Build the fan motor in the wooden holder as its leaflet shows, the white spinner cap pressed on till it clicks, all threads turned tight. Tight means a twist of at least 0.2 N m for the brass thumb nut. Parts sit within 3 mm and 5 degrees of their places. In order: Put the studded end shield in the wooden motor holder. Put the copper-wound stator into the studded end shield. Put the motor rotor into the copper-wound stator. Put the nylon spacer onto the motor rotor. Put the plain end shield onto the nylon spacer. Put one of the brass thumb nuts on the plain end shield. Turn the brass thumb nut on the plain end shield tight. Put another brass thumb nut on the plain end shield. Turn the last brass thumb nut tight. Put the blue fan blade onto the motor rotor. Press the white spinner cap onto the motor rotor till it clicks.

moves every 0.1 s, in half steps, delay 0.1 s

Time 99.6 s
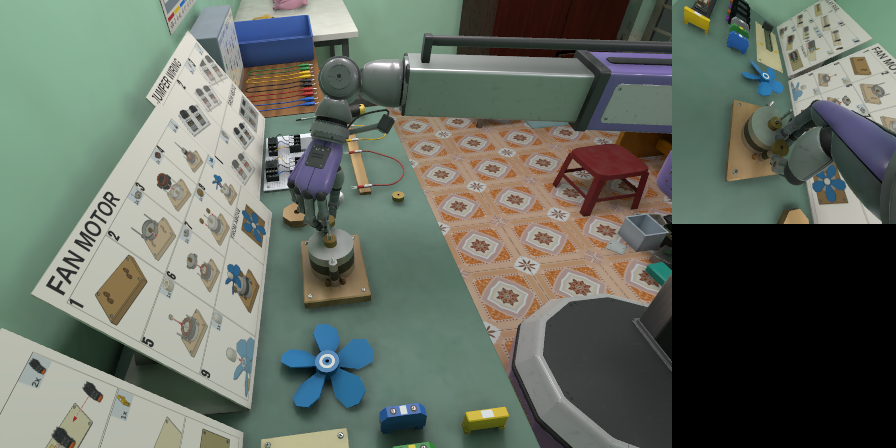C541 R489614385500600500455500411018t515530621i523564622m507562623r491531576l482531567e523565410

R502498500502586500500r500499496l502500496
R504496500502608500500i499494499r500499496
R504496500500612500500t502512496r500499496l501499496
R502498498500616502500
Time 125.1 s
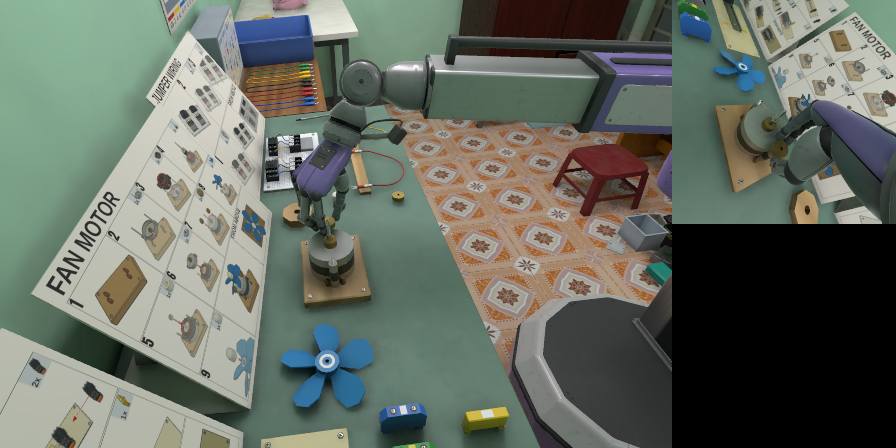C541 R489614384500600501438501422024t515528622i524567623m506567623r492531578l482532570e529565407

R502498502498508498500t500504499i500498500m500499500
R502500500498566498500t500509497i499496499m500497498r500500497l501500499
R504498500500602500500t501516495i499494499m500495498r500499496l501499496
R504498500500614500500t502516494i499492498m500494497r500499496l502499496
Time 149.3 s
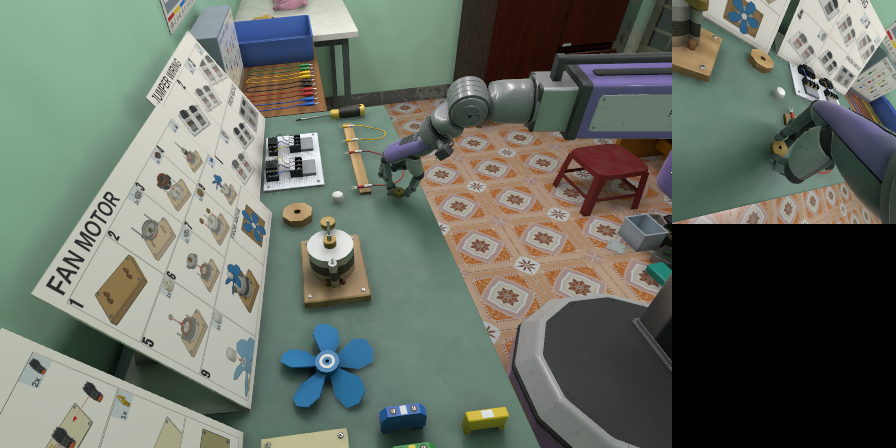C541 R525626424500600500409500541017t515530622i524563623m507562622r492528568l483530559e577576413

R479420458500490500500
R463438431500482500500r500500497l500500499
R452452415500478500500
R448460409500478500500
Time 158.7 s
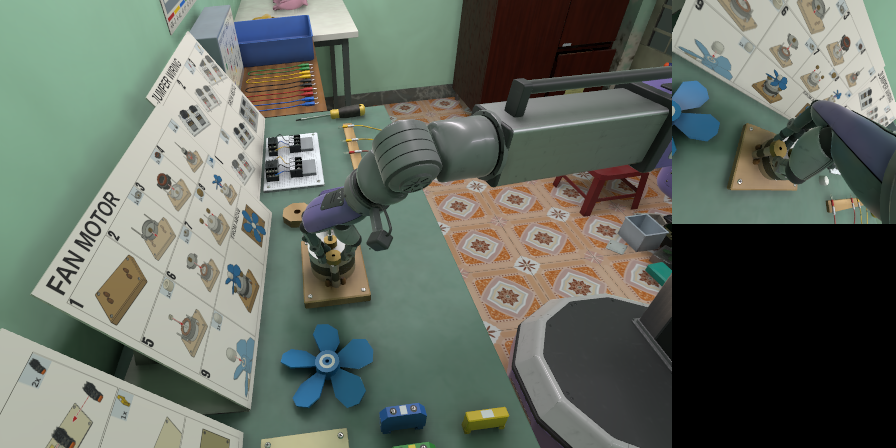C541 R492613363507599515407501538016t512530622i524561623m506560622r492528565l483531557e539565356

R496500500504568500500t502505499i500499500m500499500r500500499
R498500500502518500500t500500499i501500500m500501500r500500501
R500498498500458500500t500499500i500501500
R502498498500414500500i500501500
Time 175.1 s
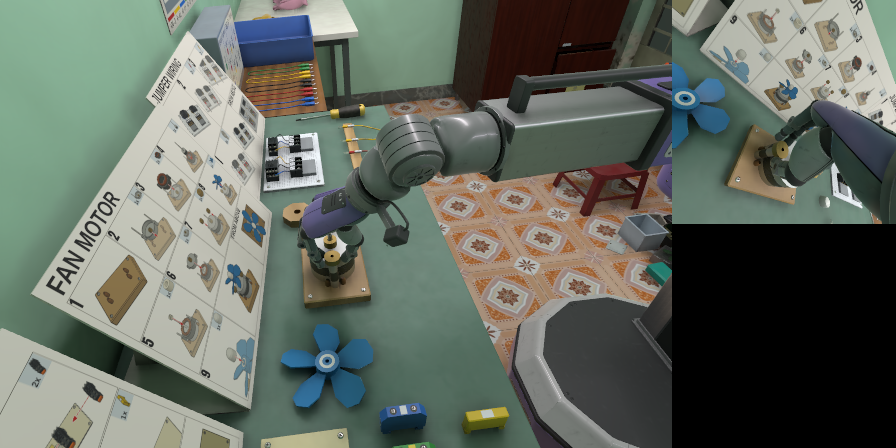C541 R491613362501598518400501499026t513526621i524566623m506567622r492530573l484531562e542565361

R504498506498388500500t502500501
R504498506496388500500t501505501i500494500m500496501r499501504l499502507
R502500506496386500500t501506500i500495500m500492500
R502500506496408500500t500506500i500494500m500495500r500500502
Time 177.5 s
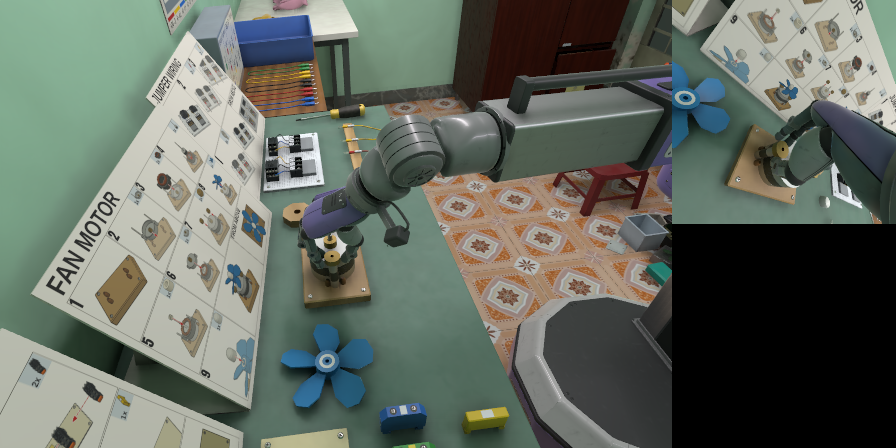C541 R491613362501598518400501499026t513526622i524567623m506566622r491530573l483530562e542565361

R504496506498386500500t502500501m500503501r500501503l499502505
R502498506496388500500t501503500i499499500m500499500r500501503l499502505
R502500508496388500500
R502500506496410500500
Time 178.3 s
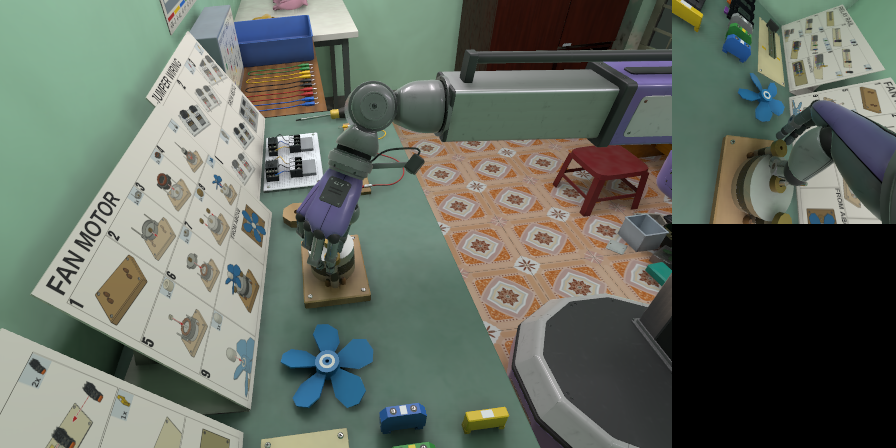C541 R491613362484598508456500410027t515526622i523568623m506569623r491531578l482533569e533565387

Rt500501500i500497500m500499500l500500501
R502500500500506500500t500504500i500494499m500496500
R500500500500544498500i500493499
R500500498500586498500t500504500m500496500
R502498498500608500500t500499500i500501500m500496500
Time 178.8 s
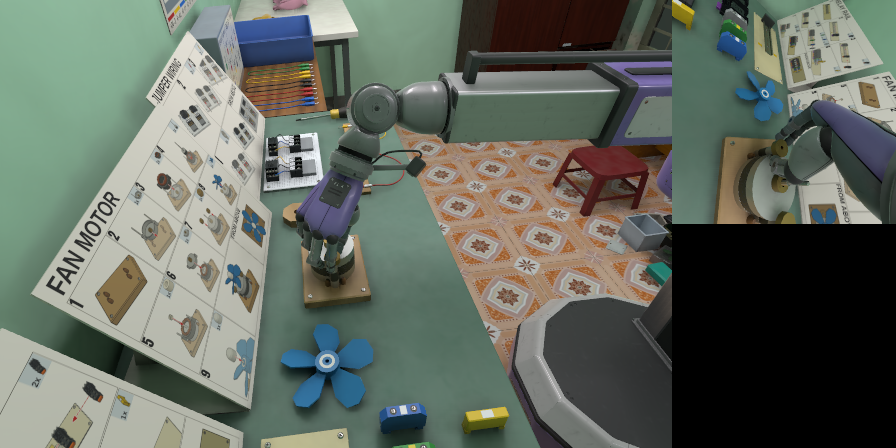C541 R491614362486599509445500416022t515528622i524565623m506566623r491531578l482532570e535565385

R500498498502614502500t501501500i500501500m500501500
R498498498502616502500t503507498i499498499m500499499r500500499l501500500
R498496498502614502500t502513496i499494499m500496498r500499496l501499497
R498496500502614502500t502516495i499493499m500493498l502499496
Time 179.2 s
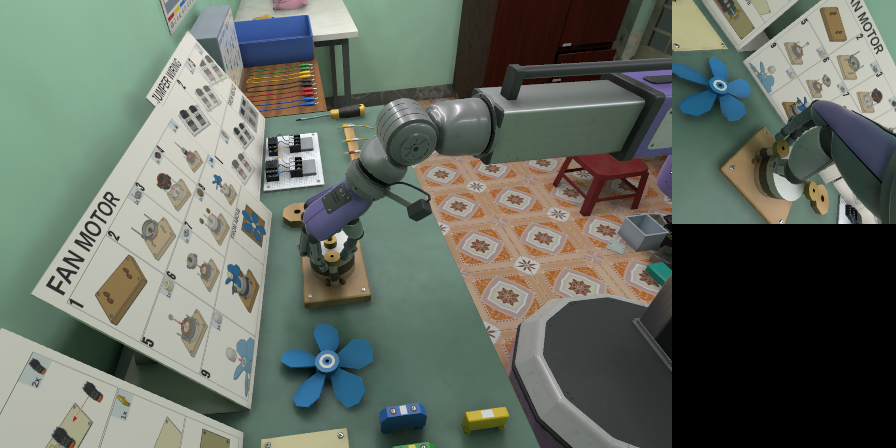C541 R491614362498599516402502479021t515529622i524565623m506565623r492531578l482532570e543566369

R496496500504616502500i499493499r500499496
R496496502504616502500i499492499m500493498r500499496l502499496
R496496502504608500500t502510497i499494499m500495498l501500498
R498496502502568500500t501504499i500498499m500498499r500500499l500500501
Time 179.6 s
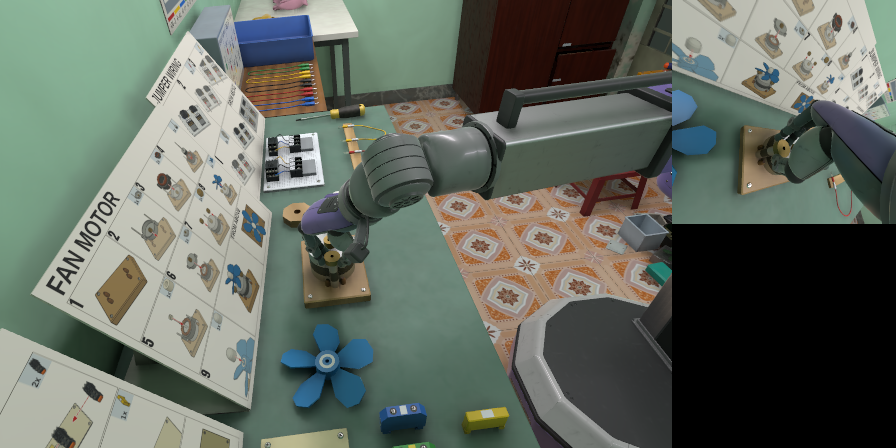C541 R491614362510599513417501556018t514531622i524563623m506564623r492530574l483531565e535566351

R500496502502518500500t501500500i500501500m500501500r500501502
R504494502502458500500t501500500i500502500
R504494500500414498500t501500500i500502500m500501500
R506494502500392500500t501500500i500502500m500501500
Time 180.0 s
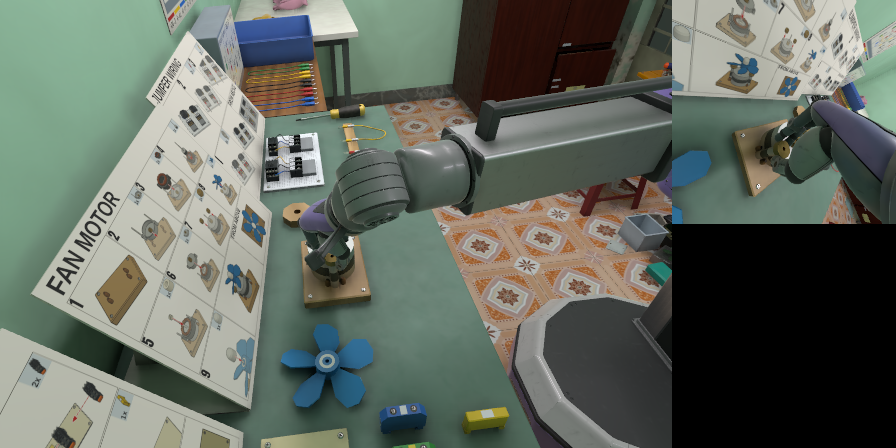C541 R491614362512599512428500570021t514529622i524564623m506566623r492531575l483531566e531565348

R506496504500386500500t500497500i500504500m500503500
R506496504498386502500t500497499i500504500
R504498506498388502500t499497499
R504498506498388502500t500498500i500502500m500501500r500500501l500501502
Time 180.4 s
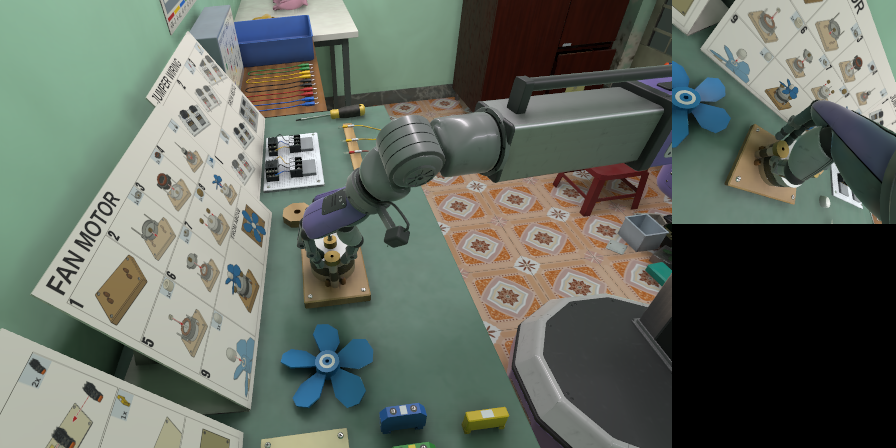C541 R491614362501598518400501498026t515527622i524567623m506568623r492531575l483531566e543565363

R504498506498388500500t501502500i500497500m500498500r499500503l499501505
R504498506496386500500t501505501i500494500m500495500
R502498506496394500500
R500498506496430500500t500504500i500495499m500495500
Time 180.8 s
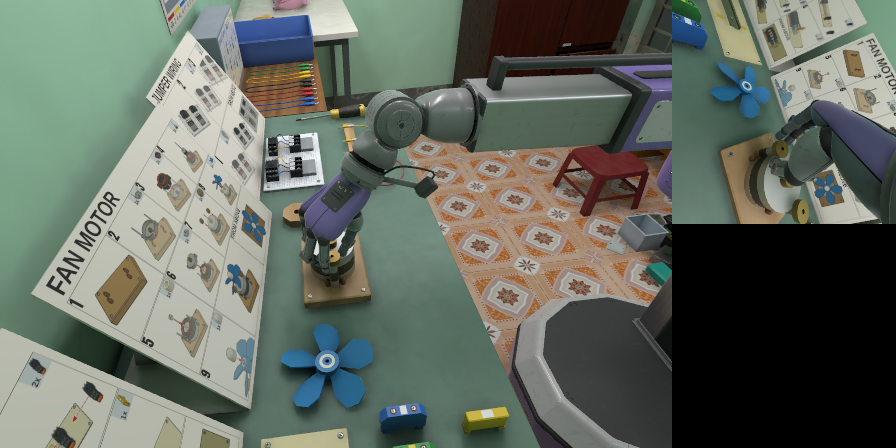C541 R492614362488598513431501428024t515527622i524566623m506567623r491531578l482532570e539565381

R500498504498478500500t500502500i500499500m500499500
R502498500498538498500t499507497i499496499m500498498r500500498l501500499
R500500498498586498500t500513496i499493499m500495498r501499496l502500497
R500498498500610500500t501515495i498491498m500493497l502499496
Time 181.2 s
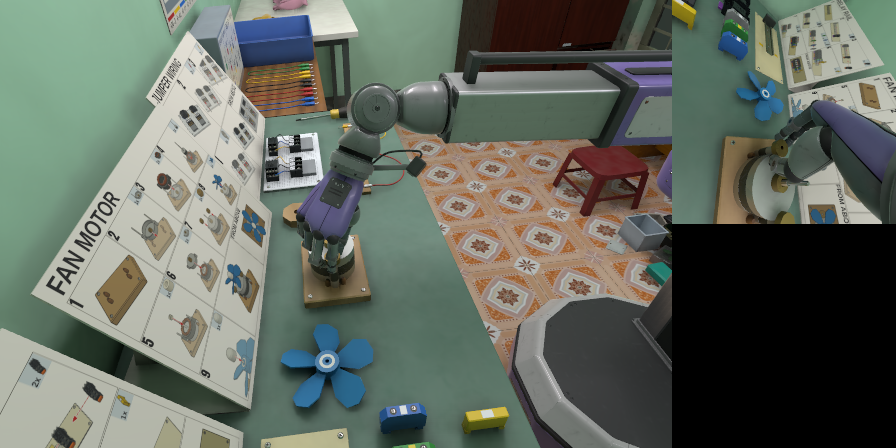C541 R491614362486598510446501416020t516529622i524564623m506564623r491531579l482532570e535565385

R498498498500616502500r500499496l502499496
R498498498500616502500t503515495m500492497r500499496l501499496
R498498500502616502500r500499496l501499496
R496496500502614500500t504515495r500499496l501499496
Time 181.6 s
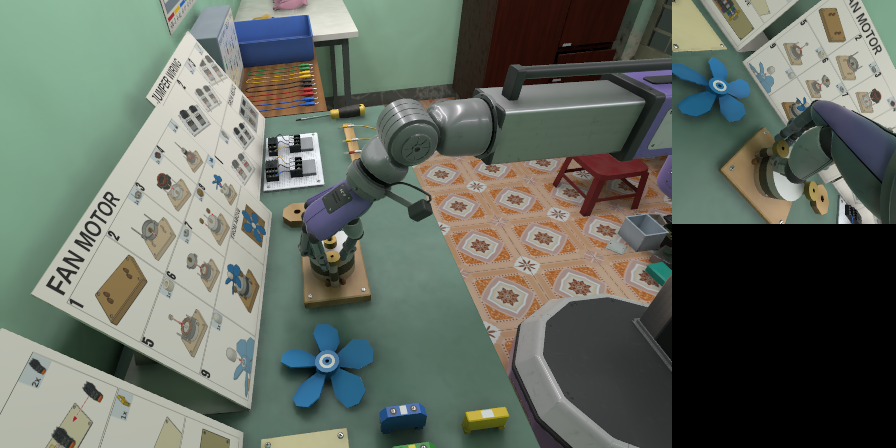C541 R491614362497599516402501479018t514530622i524562623m506564622r492530574l483531565e544566369

R496496500502614500500r500499496l501500496
R496498500502614500500r500499496
R498496502504608500500t503511496i499494499m499494498
R498496502504568500500t501504499i500498500m500498500r500500501l500500501
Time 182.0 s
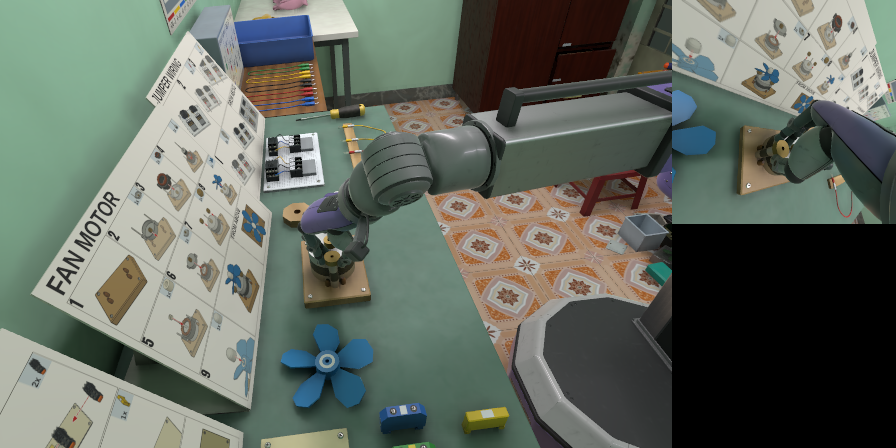C541 R491614362510599513417501556018t514530622i523562623m507564622r492529570l484530560e535565351

R500496500502518500500t500499500i500501500m500501500
R504496500500458500500r500501502
R504496500500414498500t501499500i500502500m500501499l500500501
R506496502500392500500l500500501
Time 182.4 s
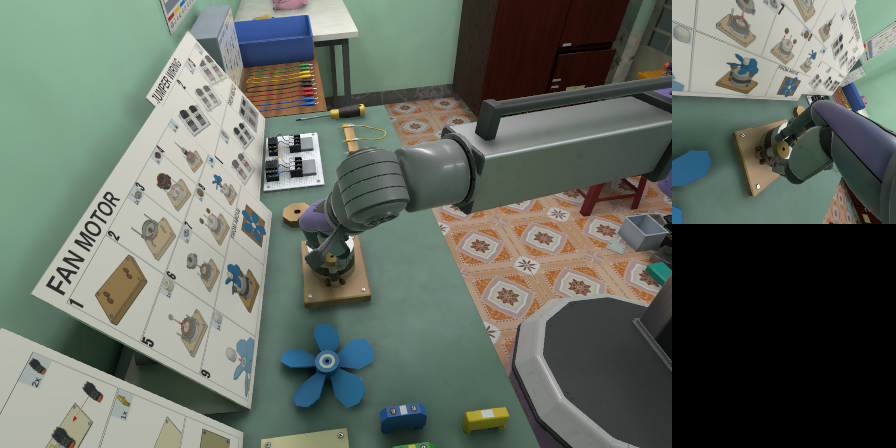C541 R491614362512599512428500570021t514529622i524563623m506565623r492529571l484530561e531565348

R506496504500388500500t500497500i500505500m500503500
R506496504498386502500t499496500i500504500m500504500
R506496504498386502500
R506496506498388502500t500499500i500502499m500502500r500501503l500500503
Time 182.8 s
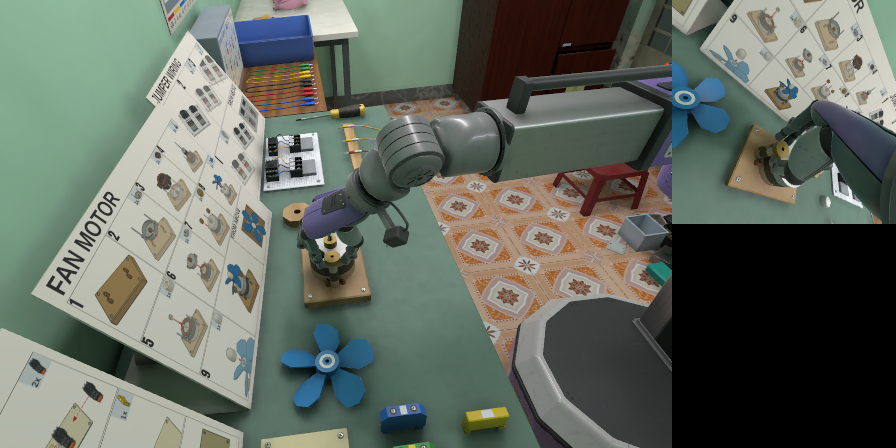C541 R491614362501598518400501499027t514526622i524567623m506568622r492530572l484530561e543565363

R504498508498388500500t501504500i500495500m500499501r499502506l499502509
R502500508496388500500t501507500m500496501
R500500506496394500500m500496500
R500498504496430500500t500505500i500496500m500494500
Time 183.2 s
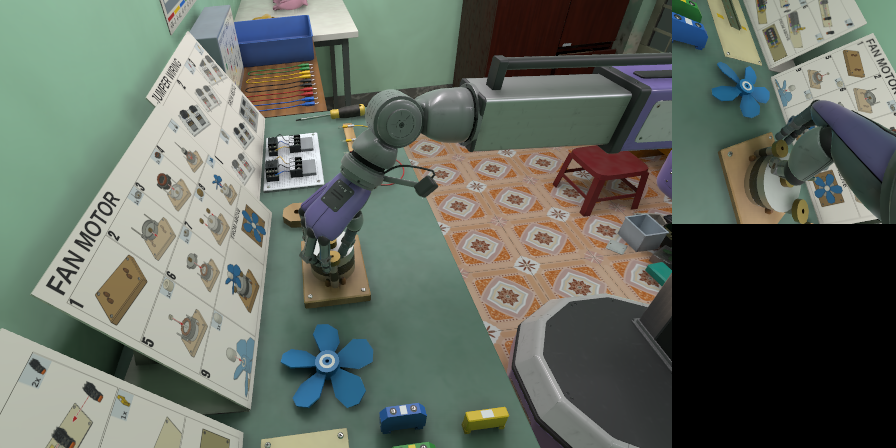C541 R492614362488598513431501428024t515528622i524565623m506568623r491531577l483531568e539565381

R500498504498476500500t499503499i500498500m500498500
R502498500498538498500t500509497i499495499m500497499r500499497l500500499
R500500498500586498500t501514495i499492498m500495497r500499496l501499497
R500498498500610500500t503516495i498491498m500494497l501499496
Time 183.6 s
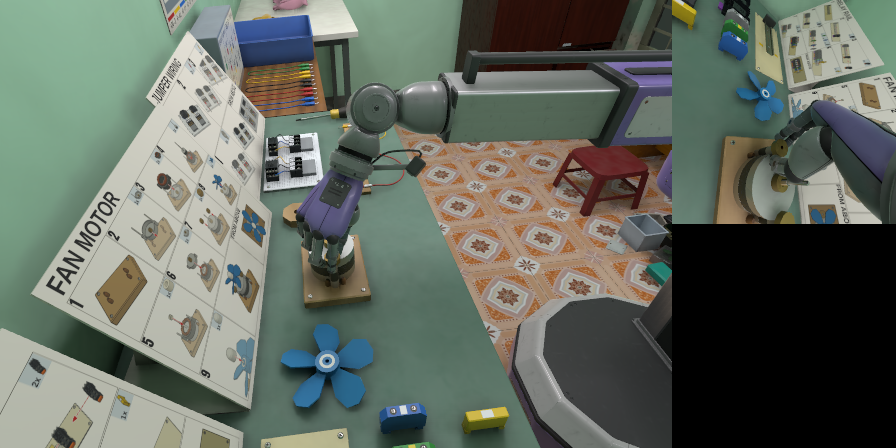C541 R491614362486599510446501416020t515529622i524564623m506564623r491532578l482532569e535565385

R500498498500616502500t504516495i499491498m499494498r500499496l502499496
R498498498500614502500r500499496l502500496
R498496496502614502500t504515495i498490498r500499496l501500496
R496496498502614502500r500499496l501499496
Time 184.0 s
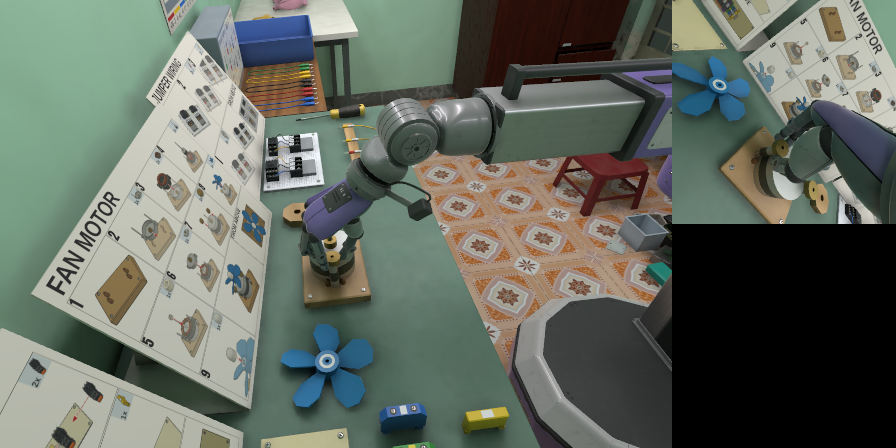C541 R491614362498599516402501479018t514530622i524563623m506563622r491530574l484530564e544566369

R496498498502616502500t505516495r500499496l500500497
R496498500502616500500i499491498r500499496l500500497
R496496500504608500500t504512496i499494498m500496498l500500499
R498496500504566500500t501504499i500498500m500499500r500500501l500500501
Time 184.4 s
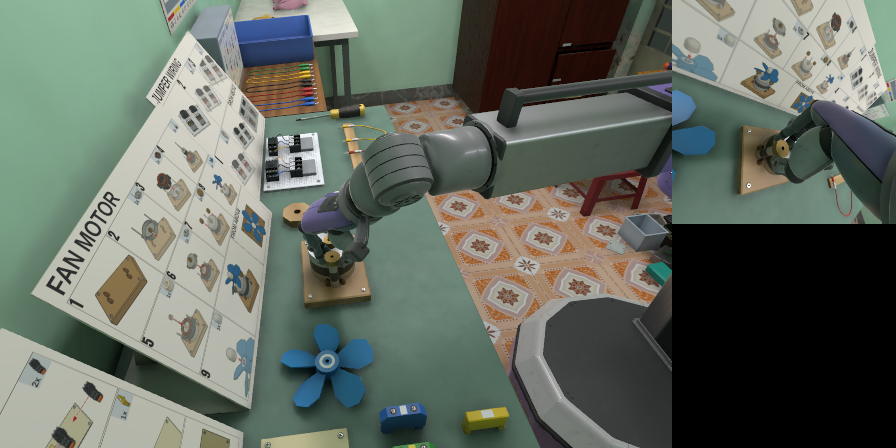C541 R491614362510599513417501557018t513530622i523562623m505562622r491529570l484530560e535565351

R500496500502516500500t500499500i500501500m500501500
R502496500500458498500r500501502
R504496500500414498500t501499500i500501500
R506496502500394500500i500501500m500501500
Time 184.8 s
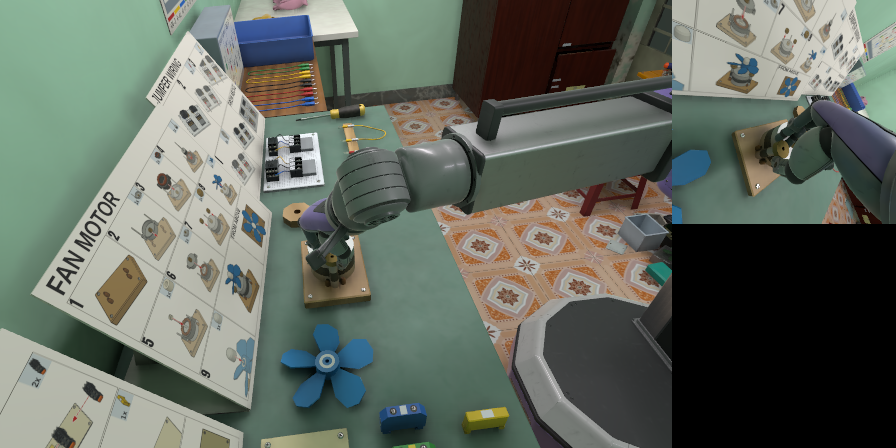C541 R491614362512599512428500569021t513528622i524564623m505564623r491529571l483530560e531565348

R506496502500388502500t500497500i499503500m500503500
R506496502498386502500t501496500i499507500m500506500r500500502l500500503
R506496504498388500500i500506500m501505500r500501503l499501506
R504496506498386500500t501499500i501503500m501503500l499501504
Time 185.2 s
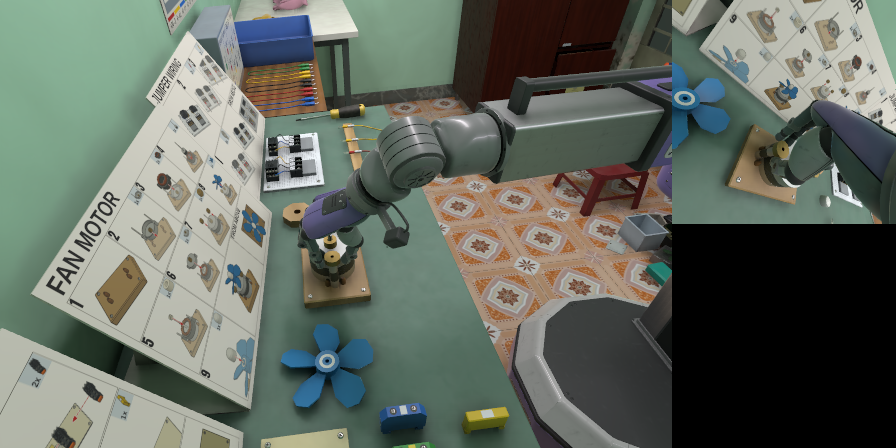C541 R491614362501598518400501499026t513526622i523567623m505567623r491530572l483530561e543565363

R504498508498388500500t501502500i501499499m501499500r500501503
R502498508496388500500r500501503l500501502
R502500506496394500500l500501506
R500498504496430500500r500500502
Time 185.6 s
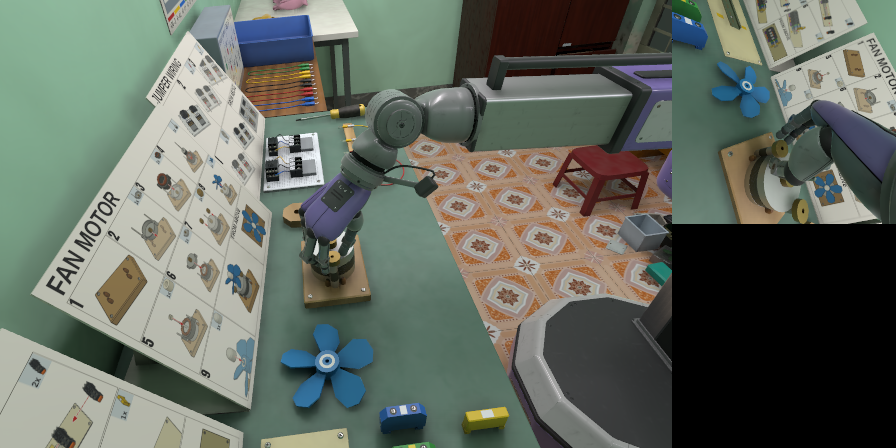C541 R492614362488598514431502428028t515526622i524569623m506569623r491531576l482531565e539565381

R500498504496472500500
hold
hold
hold
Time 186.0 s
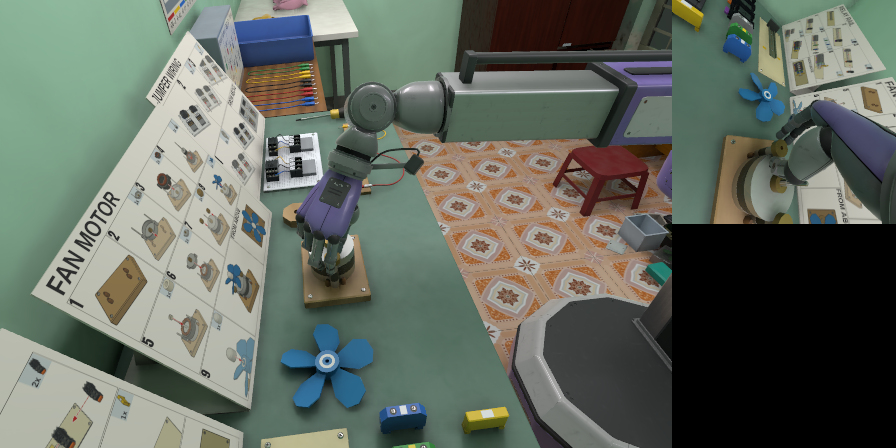C541 R491614362484598508456500410027t515527622i524569623m506569623r491531578l482532570e533566387

Rt500504500i500498500m500497500
Rt500506500i500497500m500495500
Rm500495500
Rt500501499i500497500m500495500
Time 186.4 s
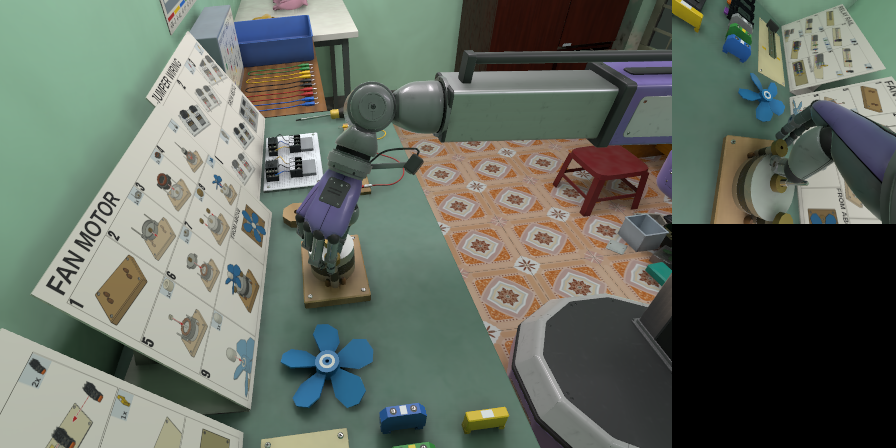C541 R491614363485599508456500410022t515529623i524567623m506565623r491531578l482532570e533566387

Ri500497500
Rt500502499i500499500m500499500
Rt501509498m500498499r500500498l500501500
Rt502515496i499497499m500495498r500499496l501500497
Rt502518495i499494499m499493497l501499496
Rr500499496l502499496
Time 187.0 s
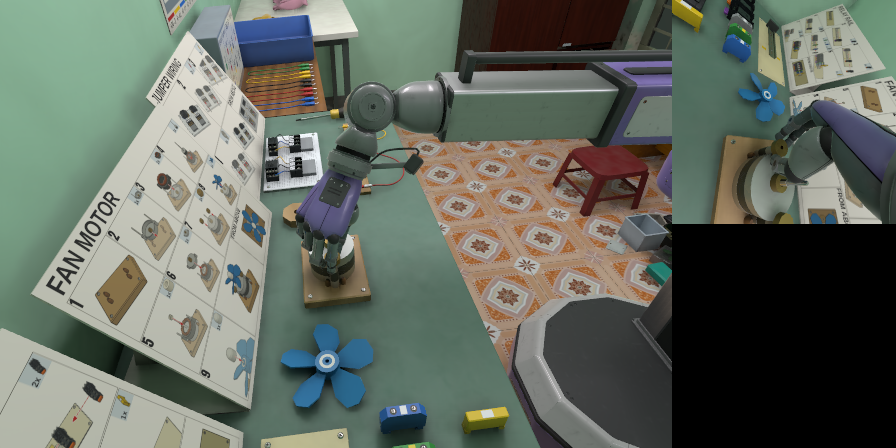C541 R491614363485599508456500410019t515530622i524566623m507563623r491531577l482532569e533566387

R502498498500524500500i499493499m499493497r500499496l502499496
R502498498500566500500i499493498m500493497r500499496l501500496
R502498496500600500500r500499496l501499496
R500498496500612500500r500499496l501499496
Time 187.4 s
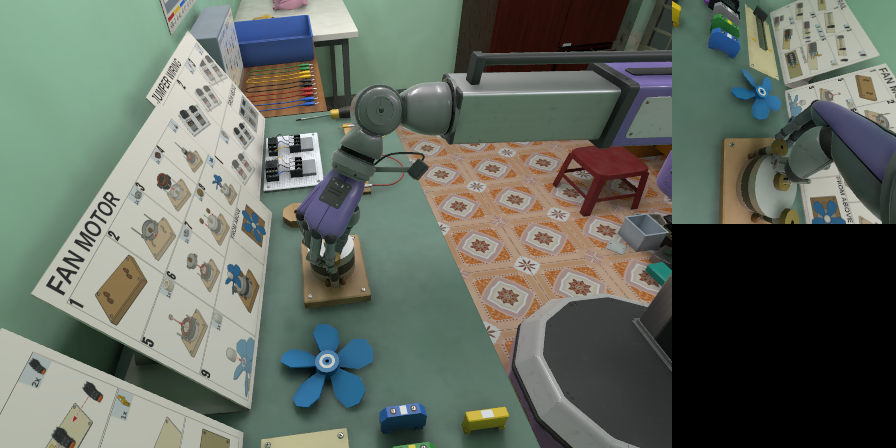C541 R491614363487599510439500421017t514532622i524565623m506562622r492530573l484531564e537566384

R500498496502614502500r500499496l501500496
R498498496502616502500
R498498496502616502500t505515495r500499496
R496498498502616502500r500500496l500501499
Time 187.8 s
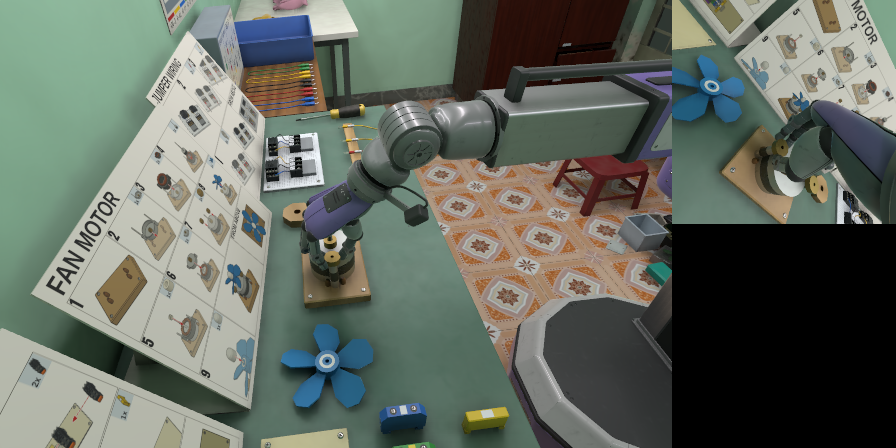C541 R492614362499599516401501489017t512532622i524564622m506562622r492529569l484530559e544566367

R496498498504614502500
R496496500502614500500
R496496500502590500500t503508498i499497500m500497499r500500499
R496496500502546500500t500499500i500499500m500499500r500500501
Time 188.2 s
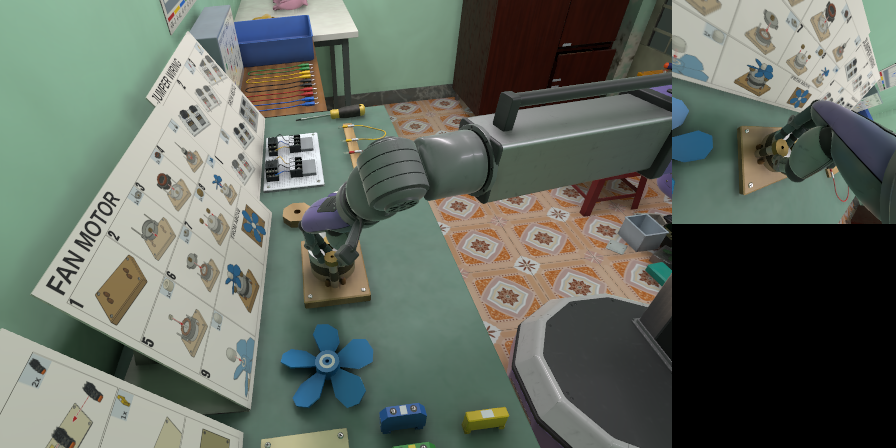C541 R491614362511599512423501564017t512532622i524564622m506562622r492529566l484531557e533565350

R500496498502486500500i500501500m500501500
R502496498502432500500
R504496500500400500500t501500500i500502500m500501500
R506496502500390500500t501499500l500499500
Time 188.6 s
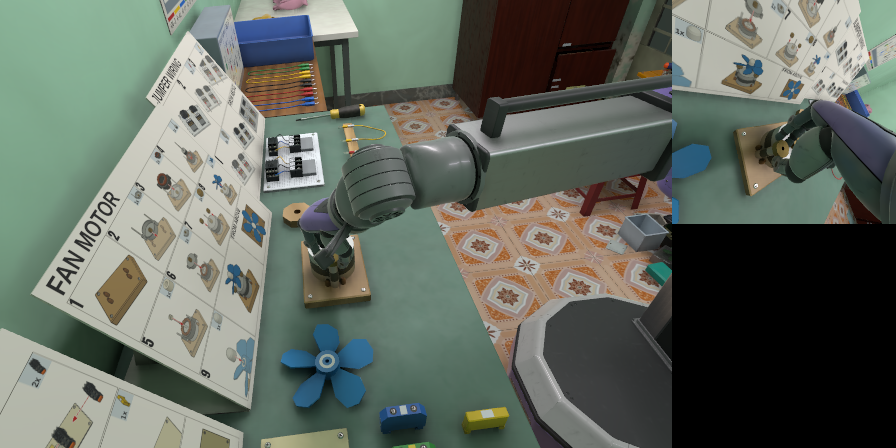C541 R491614362511598513422500563021t512529622i524565623m506564623r492529567l484531557e533565349

R506496502498388502500t501495499i500505500m500504499l500499501
R506496504498388502500t501494499i500505500m500506499r500500503l499500502
R504496506498388502500t502496499r500502505l499501509
R504498506498388500500t502499500m500502500r499502506l499501508
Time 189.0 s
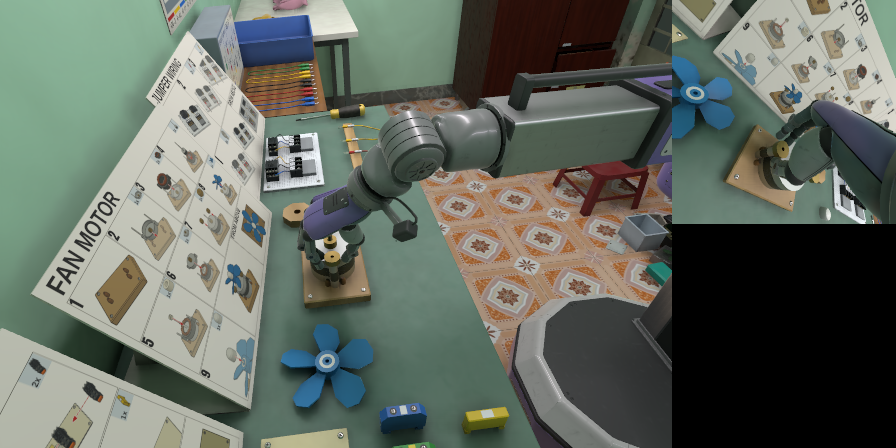C541 R492614362499598518401501489028t513526622i524569623m506568622r492529568l483531558e544565366

R502498506496386500500t501506500i500498500m500496500r499502508l499502511
R502500506496386500500t501505500i500494500m500492500
R502498506496412500500t500505500i500491500m500494500l500501505
R502498504496452500500t500504500i500494500
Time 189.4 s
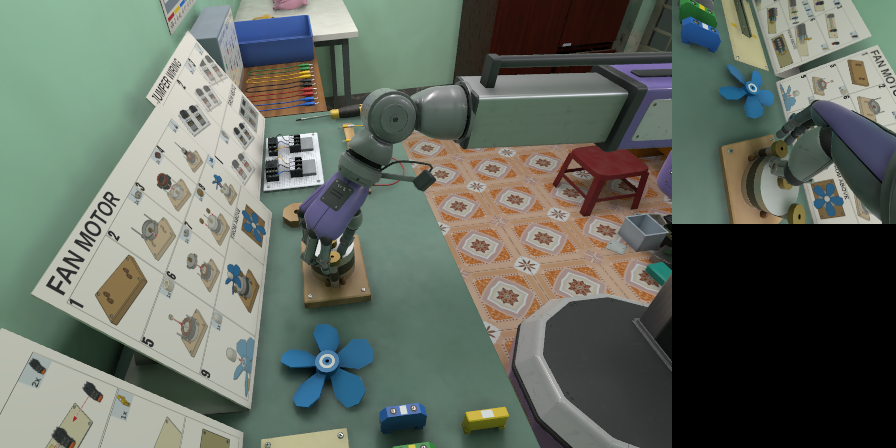C541 R491614362486598512439501421025t515528622i524569623m506567622r491531577l482532569e537565383

R502498502498508498500t500504500m500497500
R502500500500566498500t500501500i499499500m501500500
R502500498500602498500t501506498i499497499m500498499r500500497l501500499
R500498498500614500500t502511496i499493498m500496498r500499496l501499496
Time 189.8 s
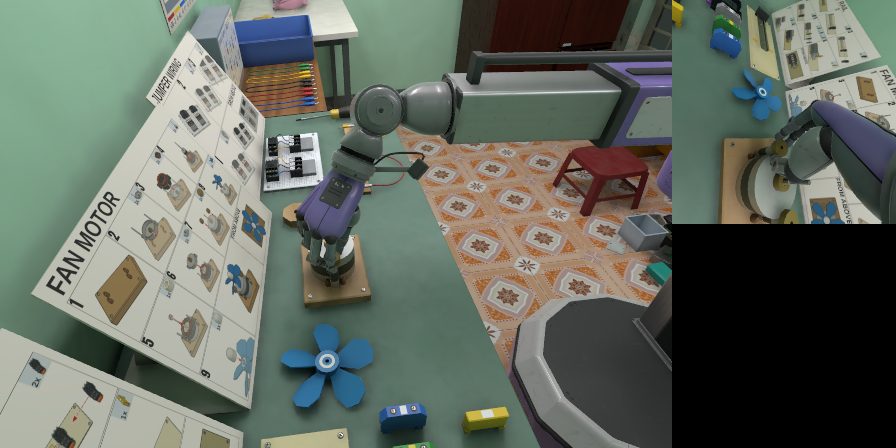C541 R491614362487599511439501421020t514529622i524565623m506563623r491531579l482532570e537565384

R498498496500616502500t503514495i499492498m499493497l502499496
R498496496502614502500r500499496l502499496
R498496498502614502500t504514496m500493498r500499496l502500496
R496496498502614502500r500499496l501499496
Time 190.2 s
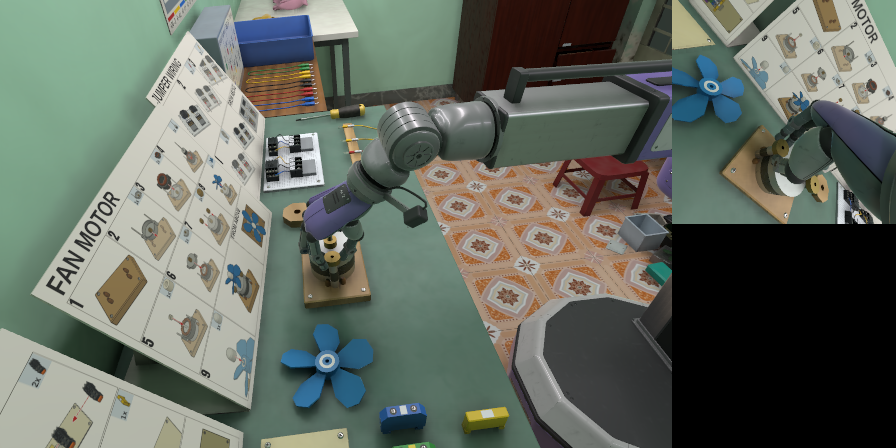C541 R492614362500599516401501489018t513531621i524564623m506563622r491530575l483531566e543566367

R496496500502614502500i499492498r500499496l501499496
R496496500502616500500r500499496l500499496
R496496500504590500500t502507498i499497499m500497499r500500499l500500499
Rt500500499i500501500m500500499r500501502l500501502
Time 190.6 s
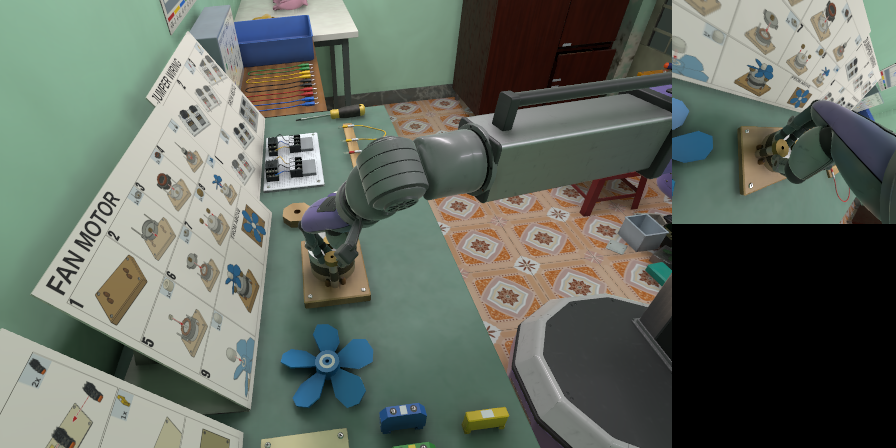C541 R491614362511599512423501564018t513530622i524563623m506563622r491529571l484530561e533565350

R500496500502486500500t501500500m500501500
R502494500500434500500t501500500i500502500
R506494500500402500500t501500500m500501500
R506496500500390500500t501499500i500502500
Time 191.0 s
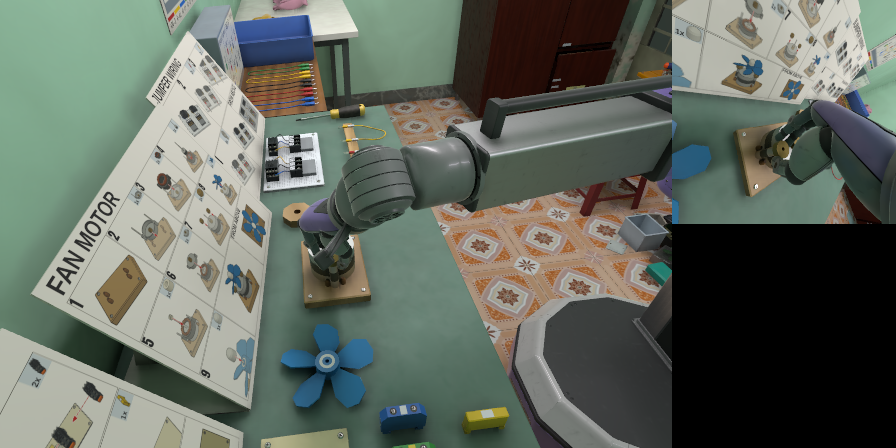C541 R491614362511599513422500563021t513528622i524565623m506564623r491530573l484531562e533565349

R506496502498386500500t500496499i500503500m500503499
R506496504498386500500
R506498506498388502500t500498500
R504498506498388502500i500501500m500502500r500500502l499500503
